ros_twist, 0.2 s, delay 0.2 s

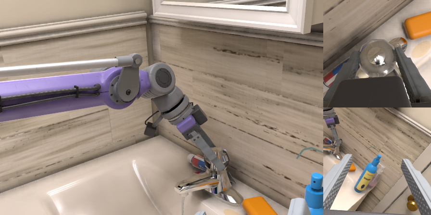R 419 -233 1177, 88 47 -7, 46 -79 40, 80. L 725 121 968, 47 -32 -83, -56 -83 0, 57. Camera 234 -392 1380, 52 77 -37, 82 -58 -6

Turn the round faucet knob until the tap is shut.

right_twist: {linear: {x: 0.000, y: 0.000, z: 0.000}, angular: {x: 0.00, y: 0.00, z: 0.00}}
right_gripper: {position: 0.080}
left_twist: {linear: {x: -0.001, y: -0.002, z: 0.000}, angular: {x: -0.01, y: -0.02, z: -0.59}}
left_gripper: {position: 0.047}
